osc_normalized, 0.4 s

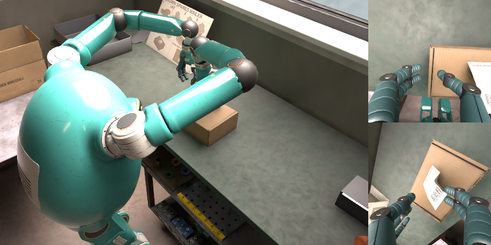R 501 -3 193, 28 14 -95, -76 -57 -31, 57, tips 0 -37 146, 12 37 146, -12 37 147. L 526 139 152, -1 0 -100, 9 -100 0, 30, tips 0 24 146, 12 -23 147, -12 -23 146. Base. Camera -275 -849 982, 47 60 -64, 79 -62 0

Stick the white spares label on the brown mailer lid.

[-0.154, -0.022, -0.130, 0.040, -0.441, 0.001, 0.09, 0.000, 0.000, 0.000, 0.000, 0.000, 0.000, 0.000, 0.000, 0.000, 0.006, -0.062, -0.008, 0.000, 0.000, 0.000, 0.51, 0.000, 0.000, 0.000, 0.000, 0.000, 0.000, 0.000, 0.000, 0.000, 0.000, 0.000, 0.000]
